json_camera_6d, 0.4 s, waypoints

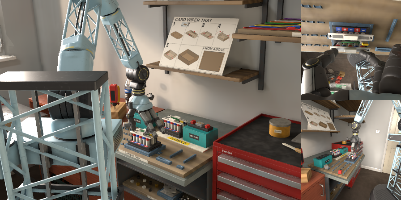R -46 140 1686, 4 95 31, 73 18 -66, 64, tips 0 -51 176, 30 120 161, 0 36 176, -30 122 159. Base. Camera 1633, -4 -95 -31
{"arm": {"position": [-0.046, 0.140, 1.686], "rotation": [0.684, -0.254, 0.684, 0.728, 0.180, -0.661], "gripper": 0.064, "thumb": [0.000, -0.051, 0.176], "index": [0.030, 0.120, 0.161], "middle": [0.000, 0.036, 0.176], "ring": [-0.030, 0.122, 0.159]}, "base": [0.000, 0.000, 0.000]}

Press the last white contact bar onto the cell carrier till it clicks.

{"arm": {"position": [-0.046, 0.153, 1.690], "rotation": [0.684, -0.254, 0.684, 0.728, 0.180, -0.661], "gripper": 0.078, "thumb": [0.000, -0.052, 0.176], "index": [0.030, 0.125, 0.157], "middle": [0.000, 0.050, 0.178], "ring": [-0.030, 0.125, 0.156]}, "base": [0.000, 0.000, 0.000]}
